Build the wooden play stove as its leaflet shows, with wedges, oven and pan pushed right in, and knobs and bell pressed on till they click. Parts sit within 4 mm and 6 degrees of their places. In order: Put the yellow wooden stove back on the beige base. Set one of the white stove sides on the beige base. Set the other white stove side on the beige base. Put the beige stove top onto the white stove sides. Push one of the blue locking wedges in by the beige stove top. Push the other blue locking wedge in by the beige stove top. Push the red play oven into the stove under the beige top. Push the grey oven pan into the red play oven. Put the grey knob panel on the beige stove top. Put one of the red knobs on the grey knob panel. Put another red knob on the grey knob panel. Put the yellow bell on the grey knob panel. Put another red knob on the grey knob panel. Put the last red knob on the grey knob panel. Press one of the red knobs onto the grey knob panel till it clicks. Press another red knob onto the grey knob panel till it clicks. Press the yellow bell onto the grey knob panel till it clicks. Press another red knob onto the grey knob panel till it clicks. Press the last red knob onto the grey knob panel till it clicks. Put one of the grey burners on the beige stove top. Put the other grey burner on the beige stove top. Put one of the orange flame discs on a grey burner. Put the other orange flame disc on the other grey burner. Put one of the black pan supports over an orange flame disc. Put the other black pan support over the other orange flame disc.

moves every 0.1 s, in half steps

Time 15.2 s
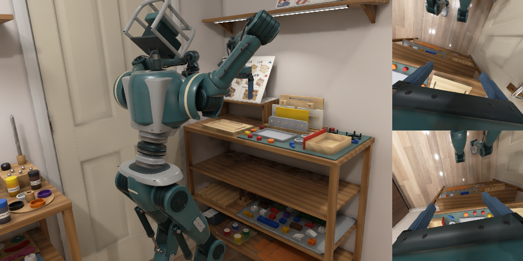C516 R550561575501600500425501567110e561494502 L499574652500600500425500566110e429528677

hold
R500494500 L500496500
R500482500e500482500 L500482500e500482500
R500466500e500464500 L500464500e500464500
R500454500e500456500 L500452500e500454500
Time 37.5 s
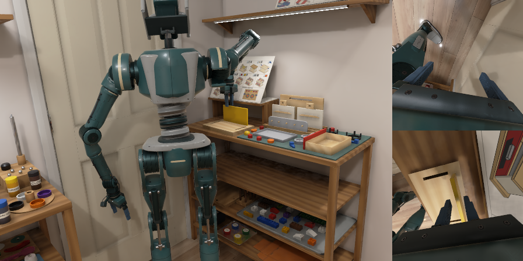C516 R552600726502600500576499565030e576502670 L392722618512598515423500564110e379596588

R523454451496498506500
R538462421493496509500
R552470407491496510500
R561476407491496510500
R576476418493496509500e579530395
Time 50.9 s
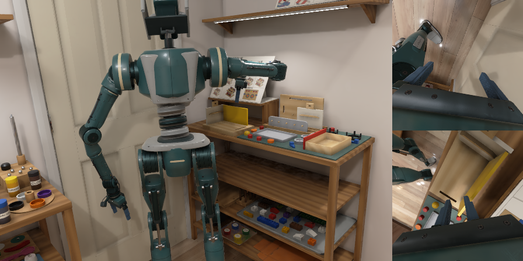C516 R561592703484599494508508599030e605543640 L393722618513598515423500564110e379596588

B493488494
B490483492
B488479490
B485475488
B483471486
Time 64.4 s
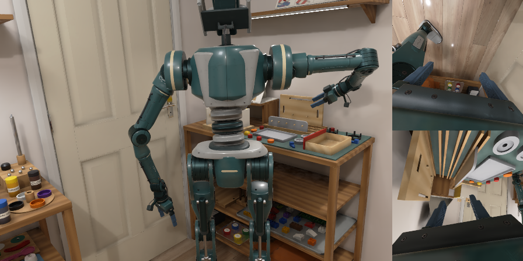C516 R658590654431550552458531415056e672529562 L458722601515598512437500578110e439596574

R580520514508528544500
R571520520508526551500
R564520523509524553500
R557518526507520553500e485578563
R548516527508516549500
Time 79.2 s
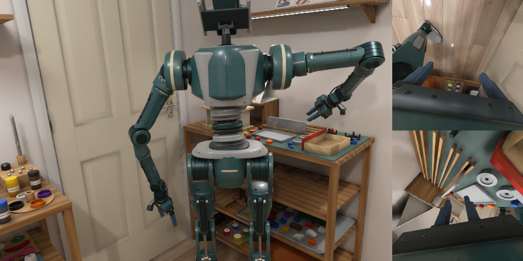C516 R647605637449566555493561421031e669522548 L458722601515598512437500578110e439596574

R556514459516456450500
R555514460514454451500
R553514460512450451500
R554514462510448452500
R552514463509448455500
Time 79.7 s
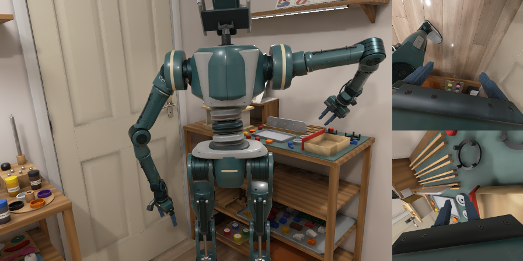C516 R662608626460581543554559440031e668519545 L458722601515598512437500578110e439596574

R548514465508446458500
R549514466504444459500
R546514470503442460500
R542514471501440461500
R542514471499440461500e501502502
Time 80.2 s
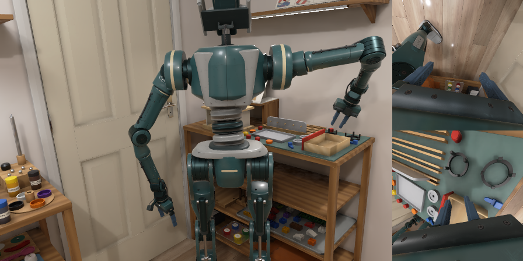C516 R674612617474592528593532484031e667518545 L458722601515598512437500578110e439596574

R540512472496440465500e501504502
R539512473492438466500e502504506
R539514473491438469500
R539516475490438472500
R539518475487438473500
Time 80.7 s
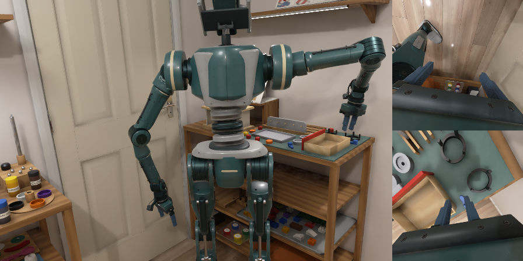C516 R685615610491599511592504539031e668519546 L458722601515598512437500578110e439596574

R534520477486442478500
R525526483489456485500
R517530489492474490500
R507520495496488495500
hold
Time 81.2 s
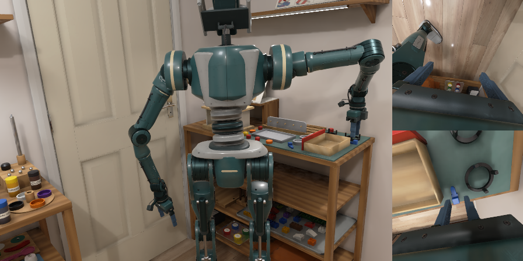C516 R691622606502600500573499568031e669521550 L458722601515598512437500578110e439596574

R500500500
hold
R500504500500500500500
R501518493500496500500
R503534486498492501500
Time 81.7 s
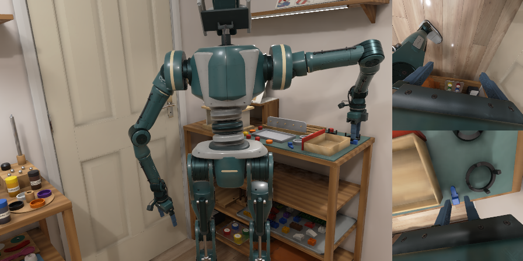C516 R691623605502600500572498569031e670521551 L458722601515598512437500578110e439596574

R502542488
R500540496
R499524498
R500508500
hold
hold
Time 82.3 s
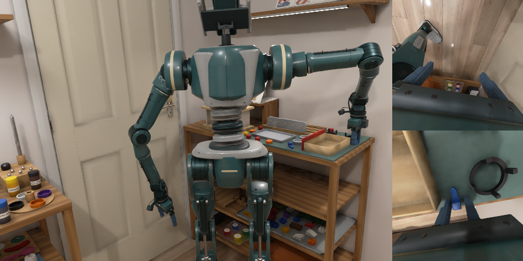C516 R692631603502600499570499571031e670524554 L458722601515598512437500578110e439596574

R500500500500500500469
hold
hold
hold
hold
hold
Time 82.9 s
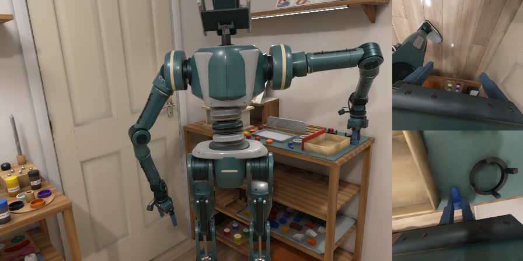C516 R692631603502600499570499571017e670524554 L458722601515598512437500578110e439596574

R499476503
R495452509502500499500
R479434526505502502500
R459430548508504503500
R441436560506504504500e497500488
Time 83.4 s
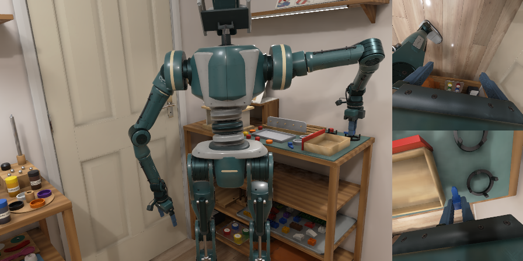C516 R687618609501600503572497570017e669520549 L458722601515598512437500578110e439596574

R426448561504504505500
R412462565500502506500
R406476561496502506500
R404484560492502508500
R402486561491502510500
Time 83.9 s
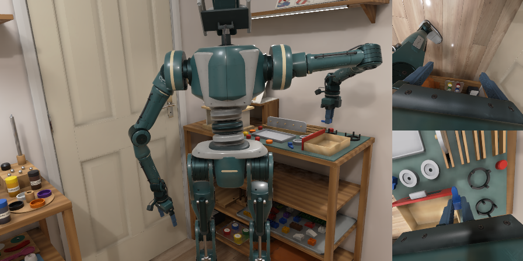C516 R664609626496600502574502568017e671526556 L458722601515598512437500578110e439596574

R404488560490502513500
R409490556490504513500
R426488546493502509500
R448488535496502506500
R473494518
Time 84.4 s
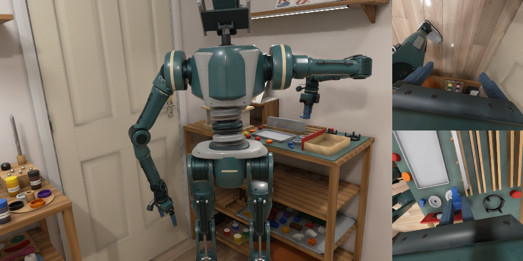C516 R643606640487599495575513565017e672537573 L458722601515598512437500578110e439596574

R492498506
hold
hold
B500501500
B502505500
B504510500
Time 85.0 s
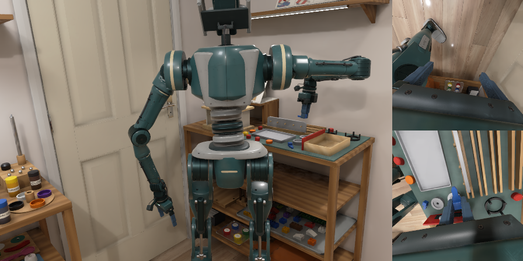C516 R641606641486599495575513565017e671537574 L457722601515598512437500578110e438596575

B506516500
B507522500
B509527500
B510530500
B512533500
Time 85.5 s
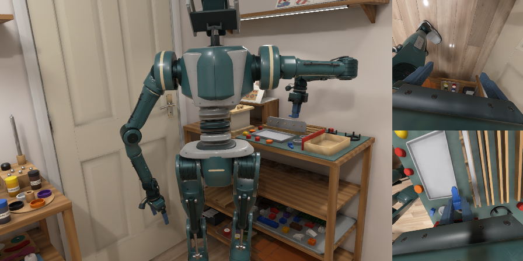C516 R631605646486599495575513565017e659537579 L447722606515598512437500578110e426596580

B512535501
B513536501
B513536500
B513536500
B511534500
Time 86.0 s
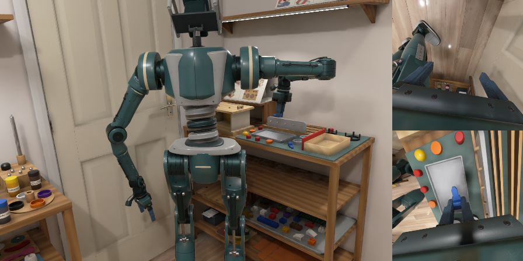C516 R610606655487599495575513565017e641537588 L427722615515598512437500578110e408596588

B510531500
B510528500
B509524501
B507520501
B505515500
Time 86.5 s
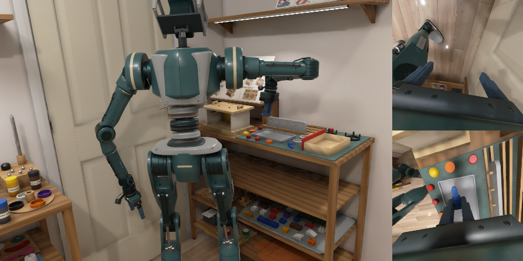C516 R597606661487599495575513565017e627537594 L413722621515598512437500577110e394596594

B503509500
hold
hold
hold
hold
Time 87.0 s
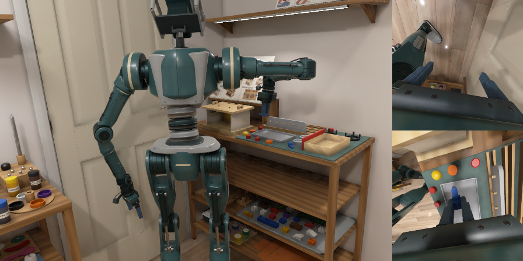C516 R594606663486599495575513565017e624537595 L410722622515598512437500577110e392596595

hold
R489476511501502493500
R475450523502502488500
R458434533502502488500
R440434538502502488500
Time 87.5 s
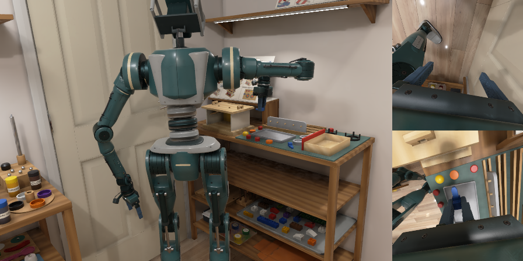C516 R589597667493600497576508564017e624539601 L410722622515598512437500577110e392596595

R421458540503502488500
R414488538503500488500
R434516528502500490500
R463532516
R488526503
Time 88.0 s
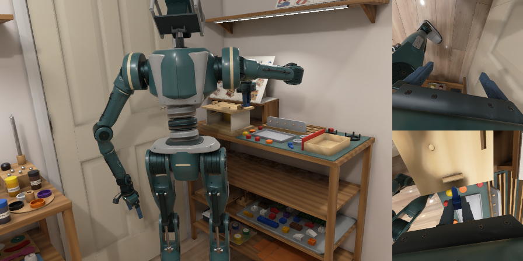C516 R572594675502600499577499564017e618546618 L410722622515598512437500577110e392596595

R497510499
hold
hold
hold
R502504504
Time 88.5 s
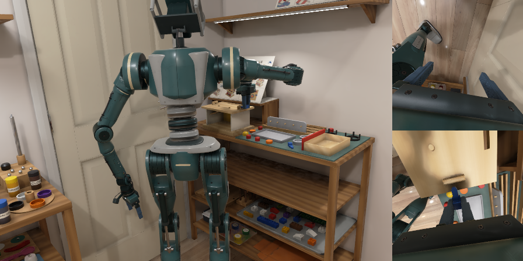C516 R571596675502600499577499564017e618546618 L410722622515598512437500577110e392596595

R500508506
R499508509
R498506510502500499500
R495504509
R493502509
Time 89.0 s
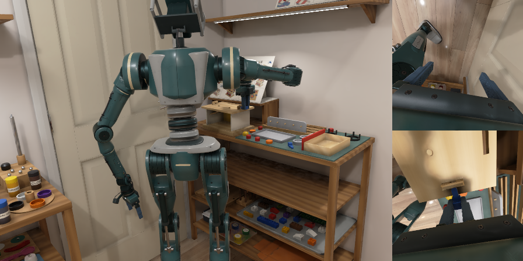C516 R571598678502600500577499564017e617547620 L410722622515598512437500577110e392596595

R493500509
R493500509
R493500509
R493498509
R493498509
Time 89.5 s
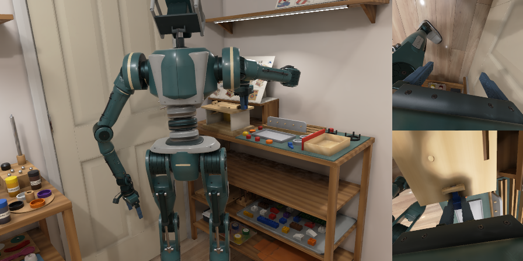C516 R569598680502600499577499564017e615548622 L410722622515598512437500577110e392596595

R491498510
R490498508
R490496508
R493496509
hold
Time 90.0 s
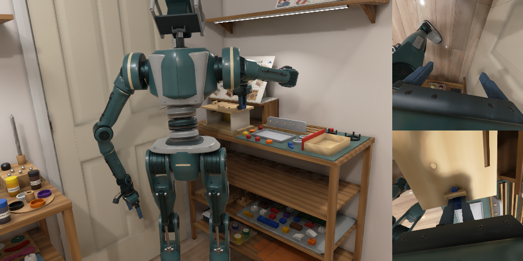C516 R567598682502600499577499564017e614549625 L410722622515598512437500577110e392596595

R497498503
R498498501
hold
R500498500500500500510
hold
R500502500
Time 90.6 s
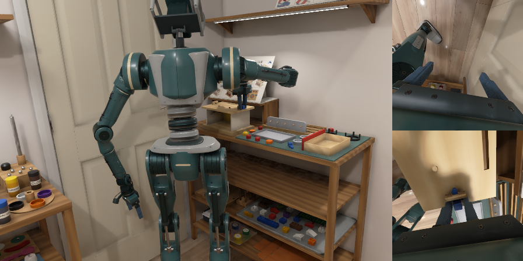C516 R567598683502600500577498564027e614549626 L410722622515598512437500577110e392596595

hold
hold
hold
hold
R500476500
R503456497
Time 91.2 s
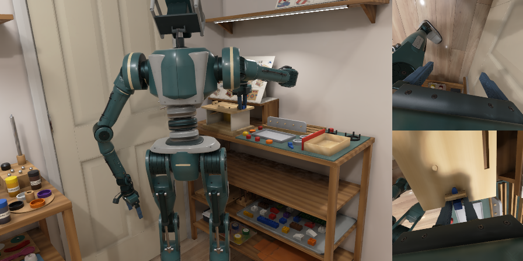C516 R567598682502600500577499564027e614549626 L410722622515598512437500577110e392596595

R518456481503508501500
R538470462504516505500
R562482441508526508500
R579492425508532510500
R584500417506534510500
